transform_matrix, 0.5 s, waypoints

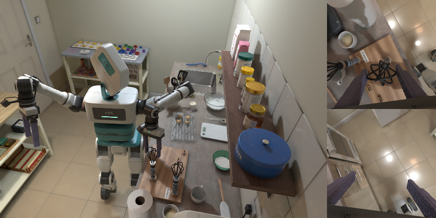R 485 -281 409, 35 0 -94, -66 -70 -25, 128. L 408 292 265, 17 5 -98, -47 -87 -12, 67. Base. Camera 1213 342 1193, -79 0 -61, -3 100 4
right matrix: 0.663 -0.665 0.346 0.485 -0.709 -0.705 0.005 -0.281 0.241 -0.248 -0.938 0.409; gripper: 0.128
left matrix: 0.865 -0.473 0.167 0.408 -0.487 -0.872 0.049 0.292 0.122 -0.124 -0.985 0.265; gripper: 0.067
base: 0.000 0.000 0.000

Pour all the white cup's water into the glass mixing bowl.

right matrix: 0.663 -0.665 0.344 0.487 -0.709 -0.705 0.003 -0.280 0.241 -0.246 -0.939 0.409
left matrix: 0.866 -0.475 0.154 0.409 -0.487 -0.872 0.052 0.294 0.110 -0.120 -0.987 0.270; gripper: 0.086
